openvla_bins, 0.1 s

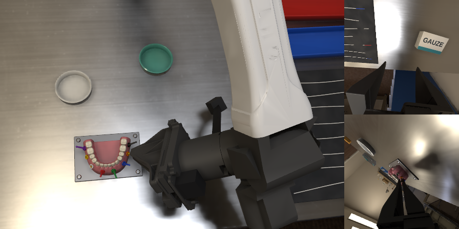R -51 58 541, -88 26 40, 45 72 53, 6. L 531 21 536, -8 34 94, 100 3 8, 75. Camera 564, 11 -36 -93

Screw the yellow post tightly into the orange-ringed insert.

130 128 126 139 126 122 56 128 128 128 128 128 128 255
